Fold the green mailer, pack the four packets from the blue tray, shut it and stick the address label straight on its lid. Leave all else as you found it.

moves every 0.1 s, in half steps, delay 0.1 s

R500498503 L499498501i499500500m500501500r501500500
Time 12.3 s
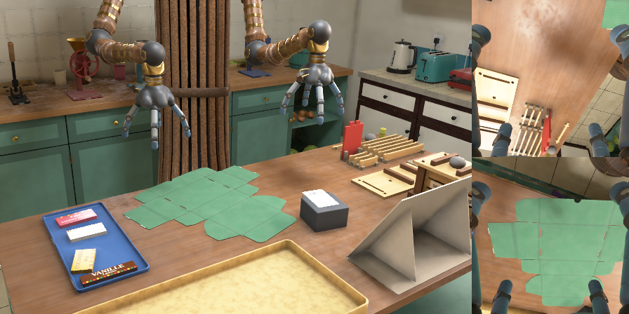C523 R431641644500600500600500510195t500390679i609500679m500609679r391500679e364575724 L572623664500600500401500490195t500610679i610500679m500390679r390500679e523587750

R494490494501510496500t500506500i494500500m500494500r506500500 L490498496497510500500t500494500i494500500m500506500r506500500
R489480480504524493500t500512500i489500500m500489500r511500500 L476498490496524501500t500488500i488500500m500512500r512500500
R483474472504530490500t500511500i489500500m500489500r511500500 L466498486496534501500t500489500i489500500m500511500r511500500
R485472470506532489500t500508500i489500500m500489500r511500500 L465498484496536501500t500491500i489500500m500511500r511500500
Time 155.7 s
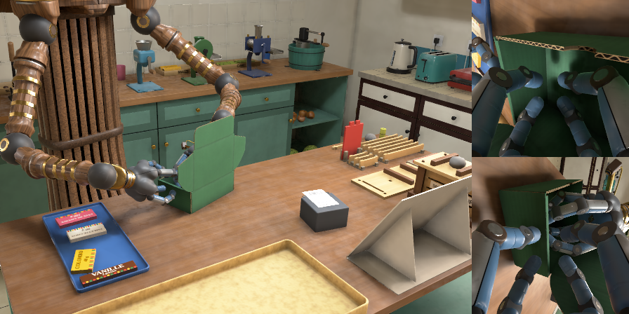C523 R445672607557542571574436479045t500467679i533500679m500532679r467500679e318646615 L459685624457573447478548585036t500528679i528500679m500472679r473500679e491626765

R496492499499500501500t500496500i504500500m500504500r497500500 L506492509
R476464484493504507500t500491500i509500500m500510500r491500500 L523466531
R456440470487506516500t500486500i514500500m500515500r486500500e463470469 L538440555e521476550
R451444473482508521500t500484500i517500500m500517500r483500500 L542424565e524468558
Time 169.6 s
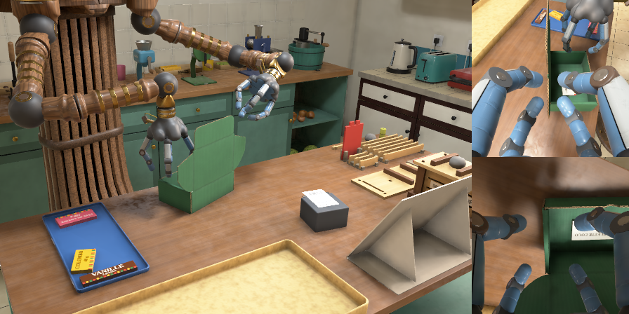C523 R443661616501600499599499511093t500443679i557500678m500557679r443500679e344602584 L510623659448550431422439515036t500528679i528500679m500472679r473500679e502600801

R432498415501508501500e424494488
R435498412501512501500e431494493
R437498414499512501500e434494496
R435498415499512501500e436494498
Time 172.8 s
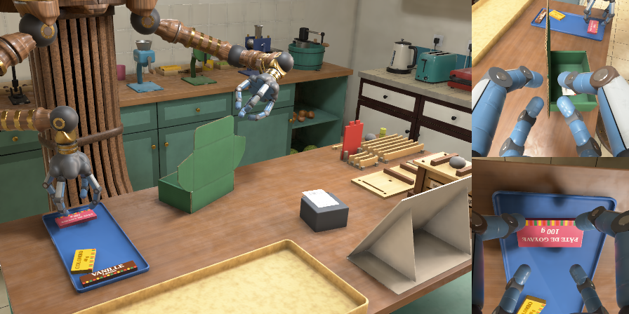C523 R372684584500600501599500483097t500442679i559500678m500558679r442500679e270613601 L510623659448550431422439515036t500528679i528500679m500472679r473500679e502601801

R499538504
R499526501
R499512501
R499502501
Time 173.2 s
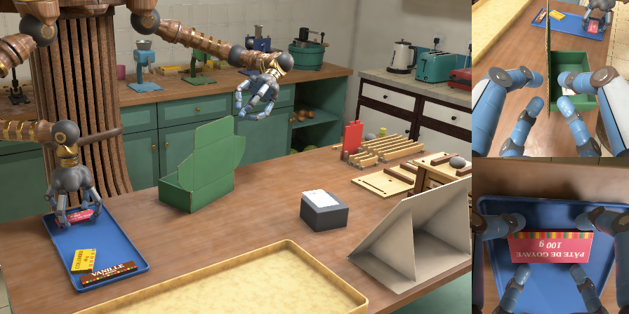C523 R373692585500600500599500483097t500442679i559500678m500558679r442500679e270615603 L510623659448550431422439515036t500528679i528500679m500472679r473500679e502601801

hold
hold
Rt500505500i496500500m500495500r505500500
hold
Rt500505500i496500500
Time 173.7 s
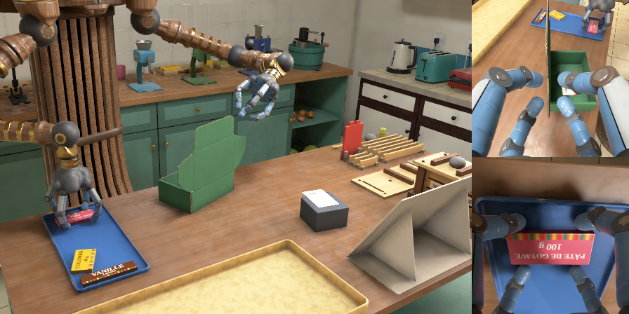C523 R372692585500600500599500483092t500444679i557500678m500556679r444500679e270615603 L510623659448550431422439515036t500528679i528500679m500472679r473500679e502601801

Rt500505500i496500500m500496500r505500500
Rt500505500i496500500m500496500
Rt500505500i496500500m500496500r504500500
Rt500499500i496500500m500496500r499500500
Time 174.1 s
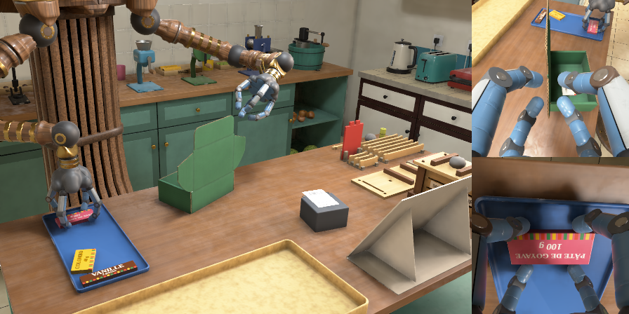C523 R372692584500600500599500483082t500450679i552500678m500551679r448500679e270615603 L510623659448550431422439515036t500528679i528500679m500472679r473500679e502601801

Rt500499500i496500500m500501500
Rt500503499i499500499m500498499r503499499
Rt500508498i493500498m501492498r510499498
Rt500511497i487500496m501486496r515500496
Rt500511497i486501496m501485496r516499496
hold
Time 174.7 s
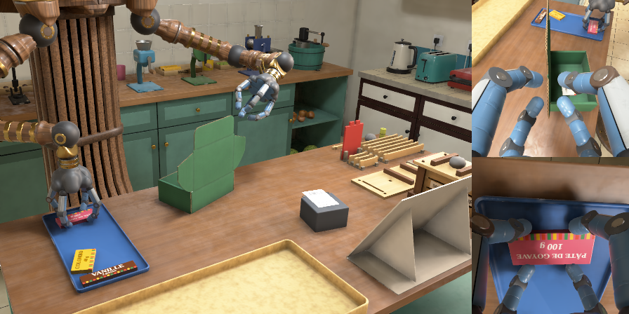C523 R372692585500600500599500483075t500453678i547498677m498548678r451502678e270615603 L510623659448550431422439515036t500528679i528500679m500472679r473500679e502601801

Ri489504497r514496496
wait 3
Ri489505497m503488496r514495496
hold
hold
R499494501m504488497r514494496
R499484501
R499468501
R499454501
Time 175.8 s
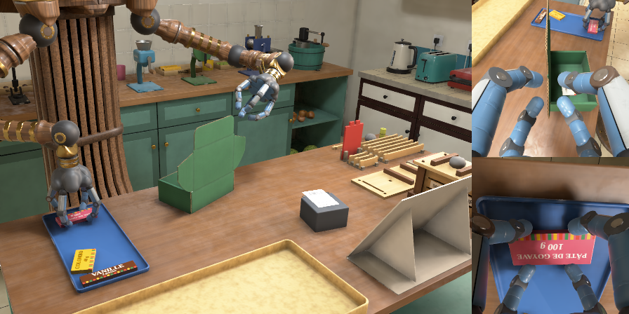C523 R372691584500600500599500483075t500453678i548498677m498548678r451502678e270615603 L510623659448550431422439515036t500528679i528500679m500472679r473500679e502601801

R500438503i489506497r514493496
R500426500
R499440501
R499470501
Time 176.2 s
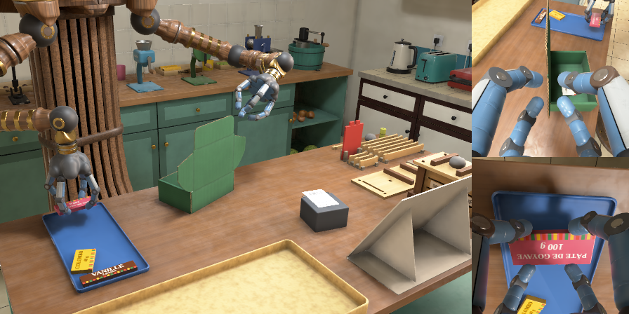C523 R373676584500600500599500483075t500453678i548499678m498548678r451502678e269609600 L510623659448550431422439515036t500528679i528500679m500472679r473500679e502601801

hold
Ri489507497m505488496r514492496
hold
hold
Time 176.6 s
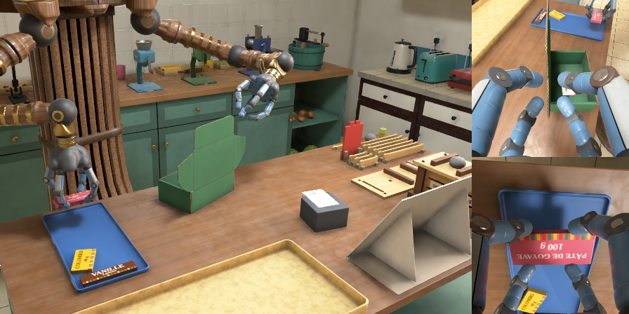C523 R372674584500600500599500483075t500453678i548499678m498548678r451502678e269609599 L510623659448550431422439515036t500528679i528500679m500472679r473500679e502601801

R540482497500494500500e543486469
R579466495500488500500
R598462496500486500500i489508497m506488497r514491496
R598466502500486500500
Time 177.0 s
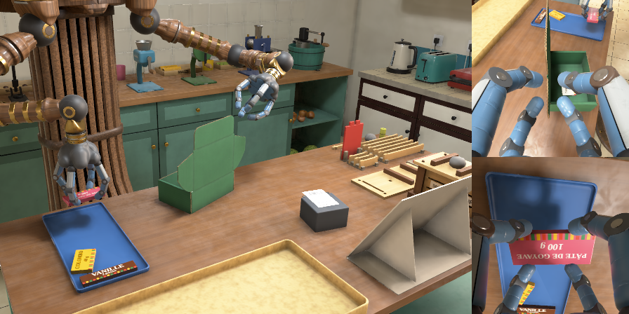C523 R384670583500600500599500489075t500453678i548499678m498547678r451501678e277607594 L510623659448550431422439515036t500528679i528500679m500472679r473500679e502600801

R595466510499486499500
R593470520499486499500
R590482531499488499500e598486471
R589492541499488499500m507488496e598490479
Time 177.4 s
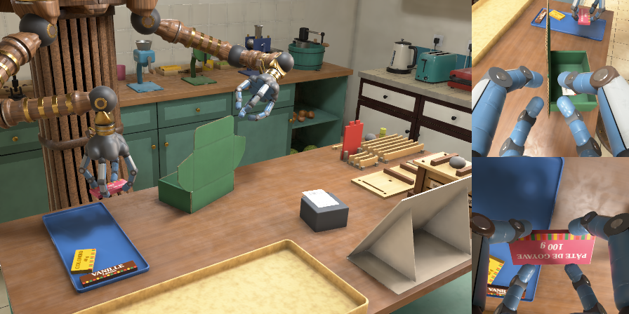C523 R407664587499600500600501500075t500453678i548499678m498548678r451501678e304603583 L510623659448550431422439515036t500528679i528500679m500472679r473500679e502601801

R586496553499488499500e595498488
R583496558500488497500e593502495
R579498562500488497500e591504500
R576498565499490499500e591502503
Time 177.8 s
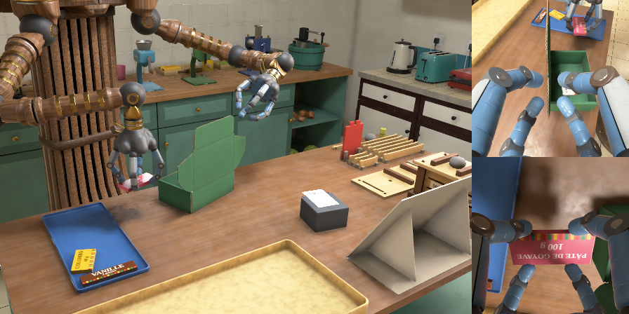C523 R424663598499600500600501508075t500453678i548499678m498548678r451501678e319602582 L510623659448550431422439515036t500528679i528500679m500472679r473500679e502601801

R573498568499494499500e592500507
R573498568501496499500
R575498567501496499500i488509496m508488496
R575500567
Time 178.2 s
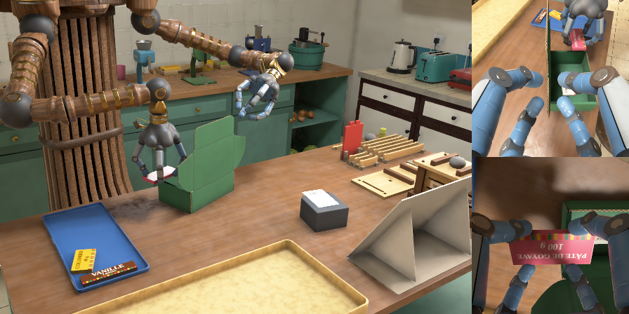C523 R441663613499600500599501513075t500453678i548499678m498548678r451501678e339603583 L510623659448550431422439515036t500528679i528500679m500472679r473500679e502600801

R573502568e589500524
R573506568e588498529
R571514562e582504534
R566530555e573510537
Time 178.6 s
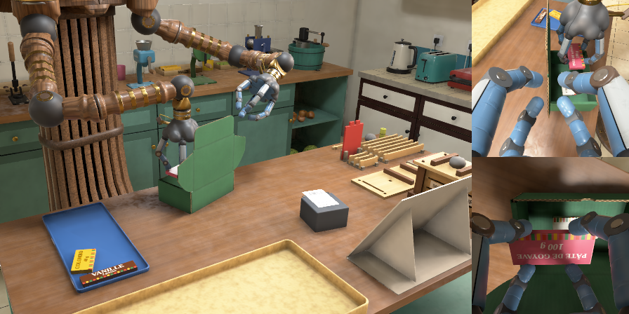C523 R460665629499600500599501514075t500453678i548499678m498548678r451501678e364603591 L510623659448550431422439515036t500528679i528500679m500472679r473500679e502600801

R549558538e548522534
R530578521e525532531
R511578509e507534524
R499568501i489509497m509488496r513491496e497532517
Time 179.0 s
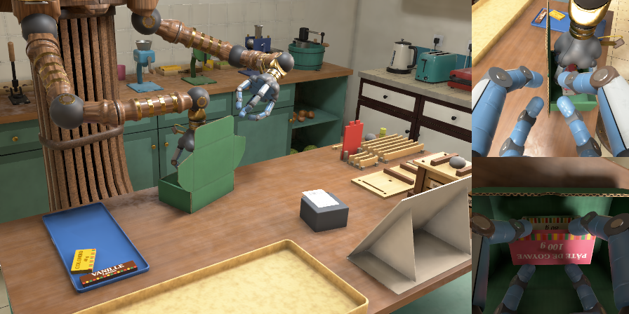C523 R468678635499600500599501514075t500453678i548499678m498548678r451501678e371607597 L510623659448550431422439515036t500528679i528500679m500472679r473500679e502600801

R494550497e494522508
R496534499
R497516500
R497502500
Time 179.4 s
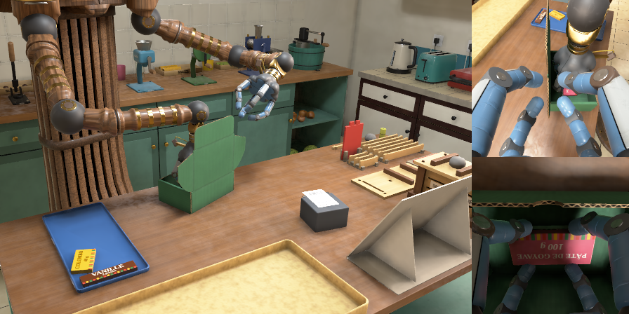C523 R468689635499600500599501514075t500453678i548499678m498548678r451501678e370612599 L510623659448550431422439515036t500528679i528500679m500472679r473500679e502601801

hold
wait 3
R496498499
hold
hold
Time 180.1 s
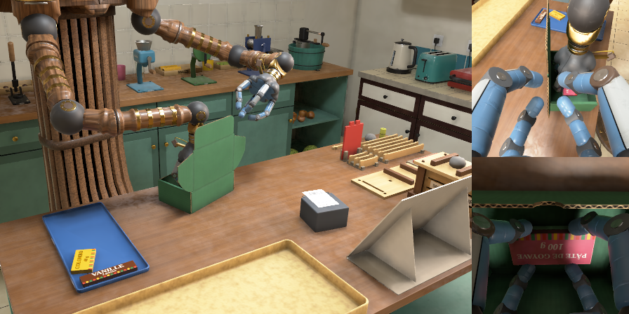C523 R468689635500600500599500514075t500453678i548499678m498548678r451501678e370612599 L510623659448550431422439515036t500528679i528500679m500472679r473500679e502601801

hold
Rt500504498i494504498m504494498r507496498
Rt500501500i499500500m500499500r501500500
Rt500499500i501500500m500501500r499500500
Rt500498500i502501500m501502500r498499500
Rt500498500i503501500m501502500r498499500
Rt500497500i503501500m501503500r497499500
Rt500494500i507501500m502506500r494498500
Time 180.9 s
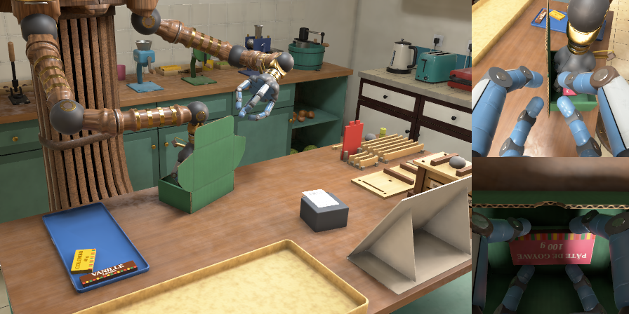C523 R468689635500600500599500514081t500450678i551499678m498551678r448502679e370612599 L510623659448550431422439515036t500528679i528500679m500472679r473500679e502601801

Ri505501500
Rr498499500
hold
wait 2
R496476499
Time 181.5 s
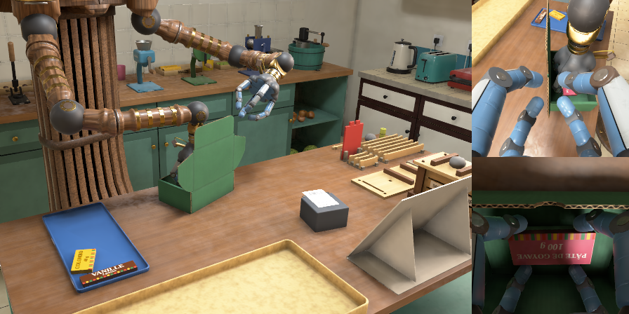C523 R468689635500600500599500514092t500444678i556500678m500556678r444501679e370612599 L510623659448550431422439515036t500528679i528500679m500472679r473500679e502601801

R494436497
R487410493
R473406490e490460473
R455418480
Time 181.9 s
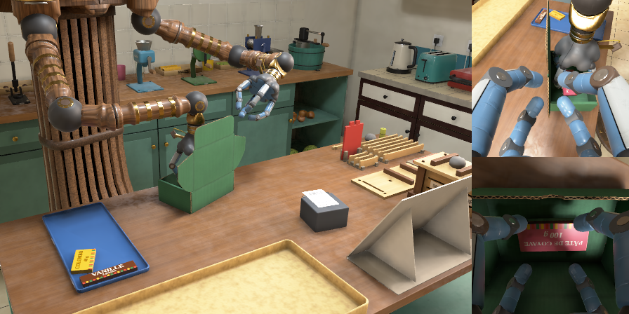C523 R466675634500600500599500514092t500444678i556500678m500556678r444501679e368606595 L510623659448550431422439515036t500528679i528500679m500472679r473500679e502601801

R438434466
R427454455
R422472442501496501500e425488467
R424486435501490501500e422486470
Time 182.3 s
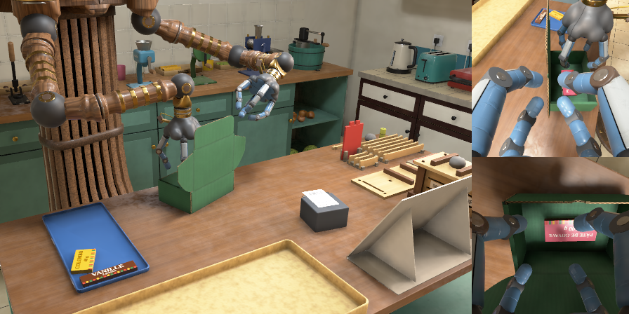C523 R455663627501600500599499514092t500444678i556500678m500556678r444501679e358603589 L510623659448550431422439515036t500528679i528500679m500472679r473500679e502601801

R425490431500486503500e421488474
R428494428500484503500e422490479
R431496425499482501500e425486481
R437498422499478501500e427482483
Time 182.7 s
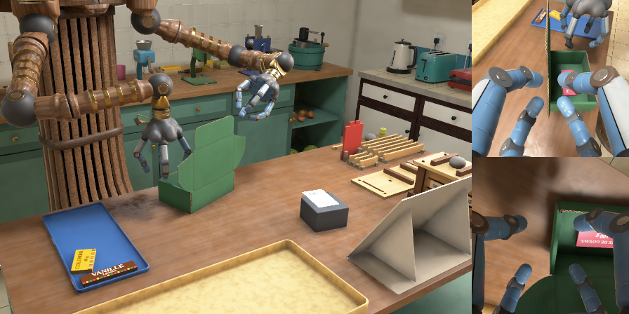C523 R439660612500600500597500523092t500444678i556500678m500556678r444501679e339601583 L510623659448550431422439515036t500528679i528500679m500472679r473500679e502601801

R439498419501472501500e434480487
R441500418501470501500e436480490
R441498418499470501500e438478491
R442498419499472501500e443480494
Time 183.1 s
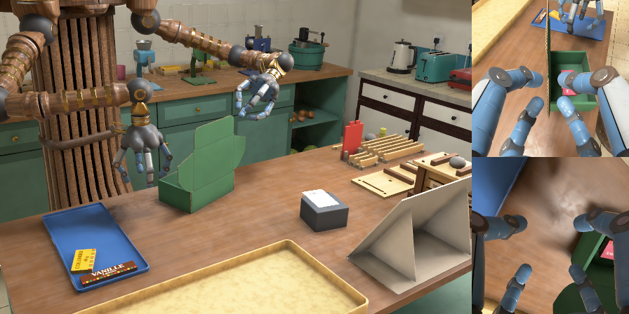C523 R426660595500600500591500542092t500444678i556500678m500556678r444501679e323597580 L510623659448550431422439515036t500528679i528500679m500472679r473500679e502600801

R445500416500474500500e448480496
R448502416500476500500e455480497
R452502415500478500500e462482498
R455502412497480500500e469484500
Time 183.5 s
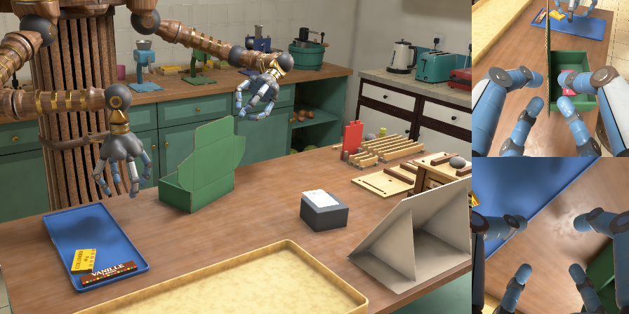C523 R413661574500600501579499562092t500444678i556500678m500556678r444501679e307591579 L510623659448550431422439515036t500528679i528500679m500472679r473500679e502601801

R456504411497480500500e476482499
R459508411500482500500
R462508411500484500500
R466508409497484500500
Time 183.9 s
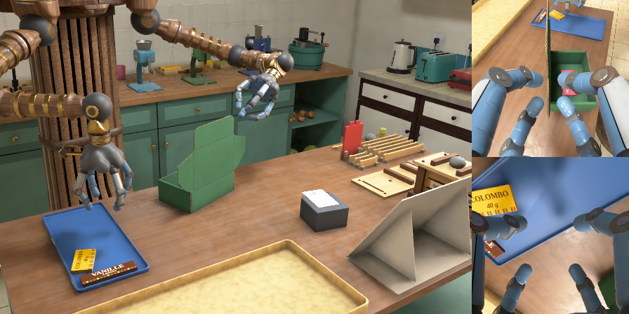C523 R405662556500600501570499572092t500444678i556500678m500556678r444501679e303589579 L510623659448550431422439515036t500528679i528500679m500472679r473500679e502601801

R468508408497484500500
R472508415497486500500e516486493
R479506428497490500500
R485504445497494500500
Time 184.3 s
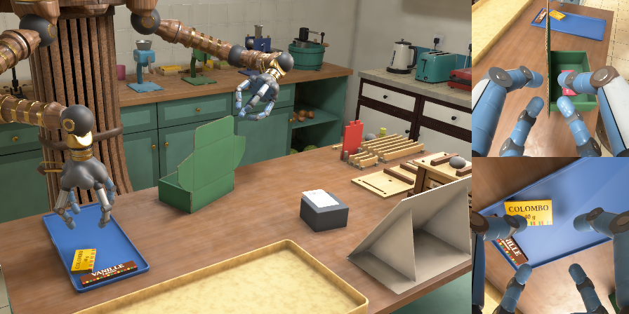C523 R398665536500600501560499580092t500444678i556500678m500556678r444501679e303587578 L510623659448550431422439515036t500528679i528500679m500472679r473500679e502601801

R489504463497496500500
R494502480
R497498494
hold
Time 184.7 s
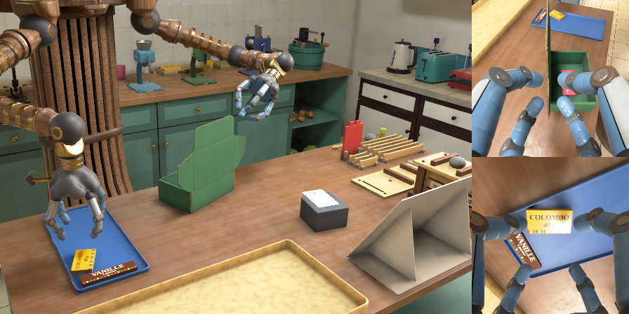C523 R396666527500600501557500582092t500444678i556500678m500556678r444501679e305586578 L510623659448550431422439515036t500528679i528500679m500472679r473500679e502601801

R499498501
hold
R501518501t500496500i504500500m500504500r496499500
R504552501
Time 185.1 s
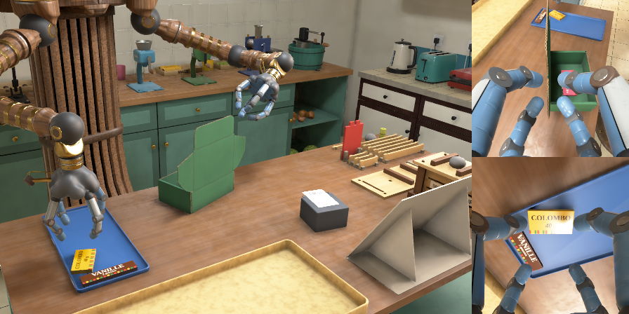C523 R396666526500600500557500582092t500444678i556500678m500556678r444501679e305586578 L510623659448550431422439515036t500528679i528500679m500472679r473500679e502601801

R503578503500502500500e524536507
R501586501e521538510
R500574503e521536510
R499556501e517530509
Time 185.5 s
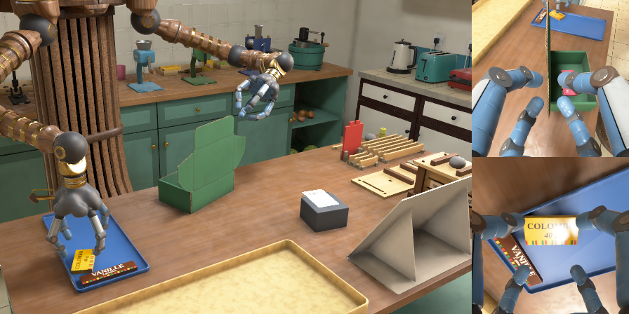C523 R397683526500600501558500581099t500440678i559500678m500560678r440500679e309595580 L510623659448550431422439515036t500528679i528500679m500472679r473500679e502600801

R501534504e516518504
R511512509
R520500511
R523500514
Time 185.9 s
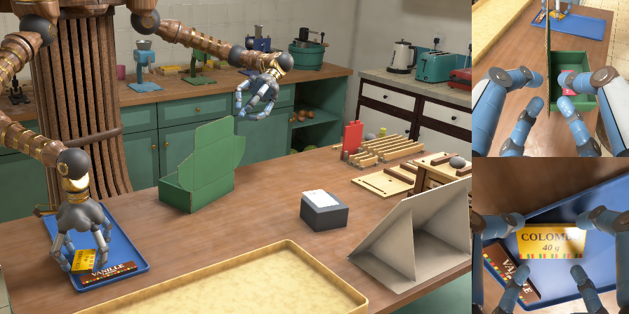C523 R398690527500600500558500581100t500440678i559500678m500560678r440500679e311597580 L510623659448550431422439515036t500528679i528500679m500472679r473500679e502601801

R521500513
R520502511i501501501
R513502510
R506500506
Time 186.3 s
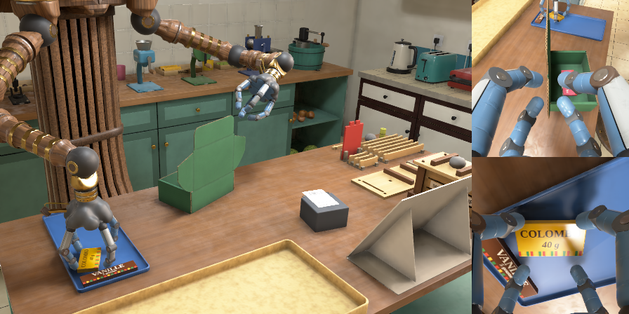C523 R403690529499600500558500581100t500440678i560499678m500560678r440500679e314598580 L510623659448550431422439515036t500528679i528500679m500472679r473500679e502601801

R499500501t500500501
R493500499i500502501
R490502499
R492506500
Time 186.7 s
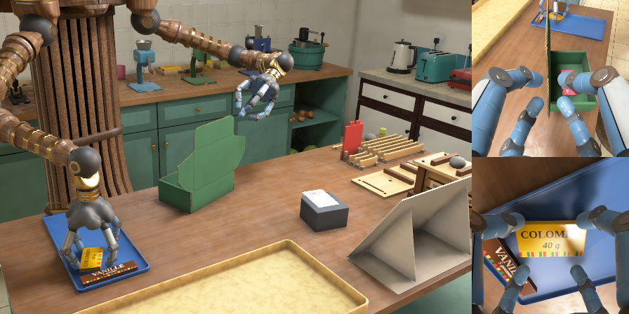C523 R403690529499600500558500581100t500440679i560500679m500560678r440500679e314598580 L510623659448550431422439515036t500528679i528500679m500472679r473500679e502601801

R494506500
R497506500t500500499
R497504500i500499499
hold
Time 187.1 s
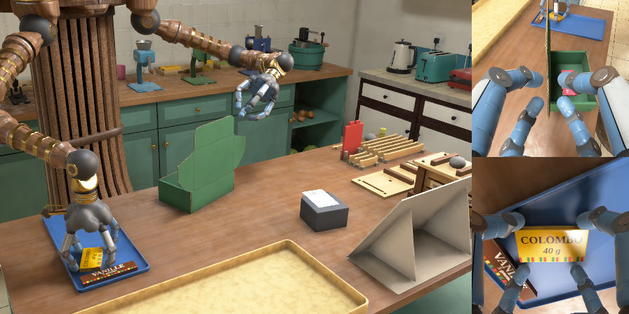C523 R402692529500600500558500581100t500440679i560501679m500560678r440500679e313599581 L510623659448550431422439515036t500528679i528500679m500472679r473500679e502601801

hold
hold
Rt500504500i495500500m500496500r505500500
hold
Rt500504500m500496500
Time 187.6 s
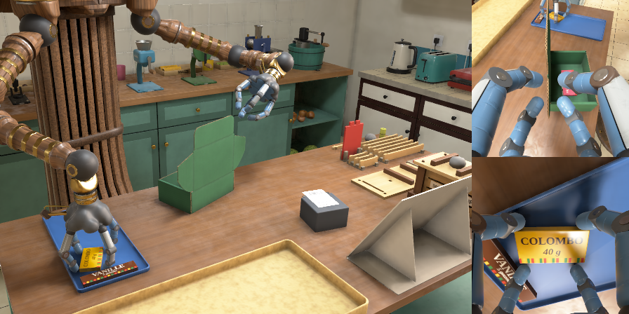C523 R402692529500600500558500581096t500442679i558500679m500558678r442500679e313599581 L510623659448550431422439515036t500528679i528500679m500472679r473500679e502601801

Rt500504500i495500500m500496500r505500500
Rt500504500i495500500m500496500
Rt500504500m500496500r504500500
Rt500504500i495500500m500496500r504500500
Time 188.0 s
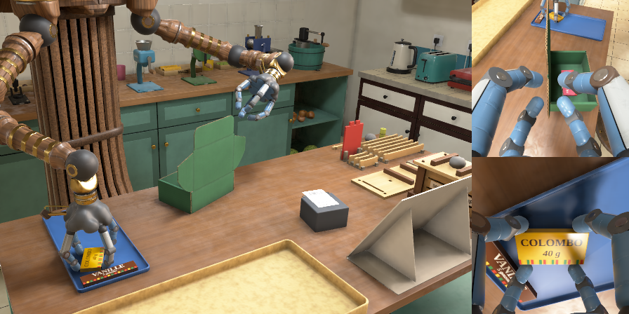C523 R402692529500600500558500581087t500447679i553500679m500553678r447500679e313599581 L510623659448550431422439515036t500528679i528500679m500472679r473500679e502601801

Rt500504500i495500500m500496500r504500500
Rt500501500i499500500m500499500r501500500
Rt500504499i494500499m501494499r507500499
Rt500508498i489500497m501488497r513500497
Rt500510497i485500496m501485496r516500496
Ri487502496r513498496
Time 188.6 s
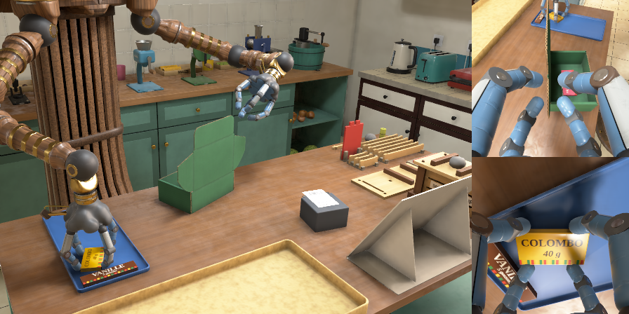C523 R402692529500600500558500581080t500450679i548498678m499550678r451502678e313599581 L510623659448550431422439515036t500528679i528500679m500472679r473500679e502601801

Ri489503496r511496496
Ri489504496
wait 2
Rm503488497r511495497
hold
Ri489505497r511494497
R500494503
R500484503
R500468500m505488496r511493496
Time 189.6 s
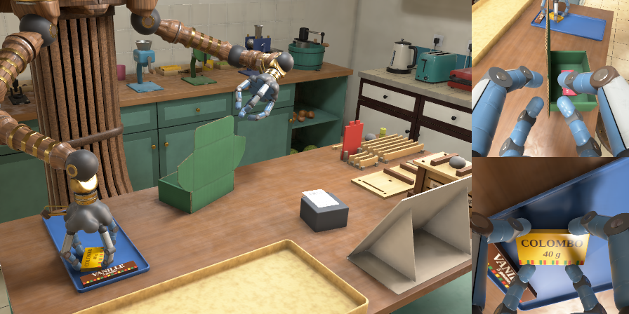C523 R402692529500600500558500581079t500450678i548499678m498549678r451501678e313599581 L510623659448550431422439515036t500528679i528500679m500472679r473500679e502601801

R499452501e500476492
R497438503e496468490
R499426501e497464489
R499438501i490506497r511493497e500470492
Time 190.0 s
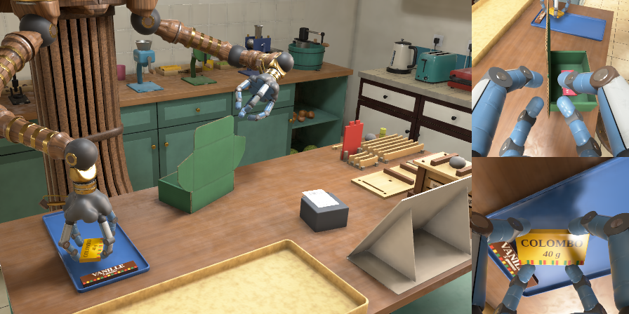C523 R402682529500600500558500581079t500450678i548499678m498549678r451501678e311594579 L510623659448550431422439515036t500528679i528500679m500472679r473500679e502601801

R500470503
hold
hold
R499498501t500509497m506489497r511492497
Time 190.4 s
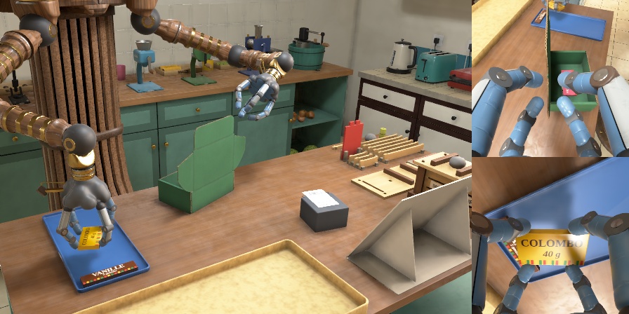C523 R402674529500600500558500581079t500450678i548499678m498549678r451501678e310590578 L510623659448550431422439515036t500528679i528500679m500472679r473500679e502601801

hold
hold
R499496504
hold
R500498503i490507497m507489497r511491497
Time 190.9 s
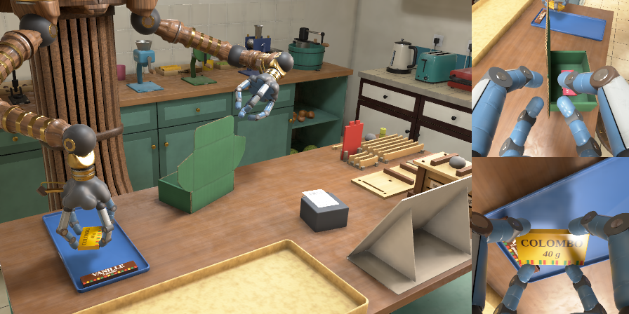C523 R402674529500600500558500581079t500450678i548499678m498549678r451501678e310590578 L510623659448550431422439515036t500528679i528500679m500472679r473500679e502601801

hold
hold
R504484544500510500500
R511472585500522500500
R515468600499526499500m508489496
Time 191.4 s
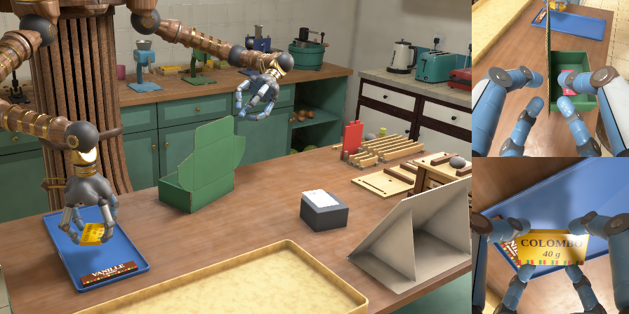C523 R403673535500600500563500578079t500450678i548499678m498549678r451500678e309590578 L510623658448550431422439515036t500528679i528500679m500472679r473500679e502601801

R515470600500524500500e492506503
R521474600503524500500e501504501
R525476599503526500500e513510501
R532478598503526500500e523512500
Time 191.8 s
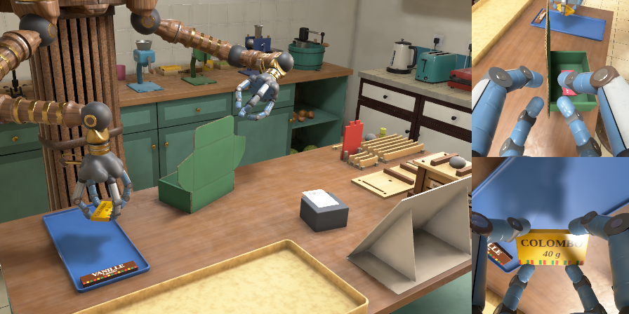C523 R408666559500600499578500562079t500450678i548499678m498549678r451500678e305592579 L510623659448550431422439515036t500528679i528500679m500472679r473500679e502600801

R537482596503524500500i490508497m509489497
R542486593503524500500
R549492592501526501500
R556496588501528501500e566518502
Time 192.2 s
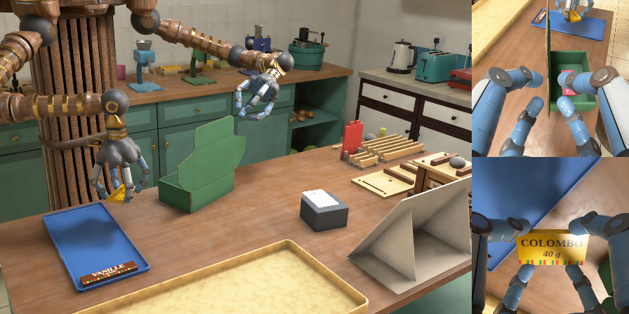C523 R416663577500600499587500548079t500450678i548499678m499549678r451500678e309595580 L510623659448550431422439515036t500528679i528500679m500472679r473500679e502601801

R561498586501528499500e571516503
R559498582501528499500
R558498584500530500500
R559498585500526500500
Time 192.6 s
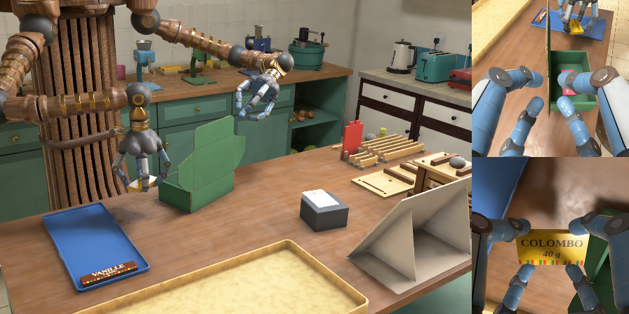C523 R430663598500600499597500525079t500450678i548499678m499549678r451500678e328601581 L510623659448550431422439515036t500528679i528500679m500472679r473500679e502600801

R561498584501520499500e582514514
R561498581501514499500e583508516
R562500579e585508520
R565502577501502499500e586506524
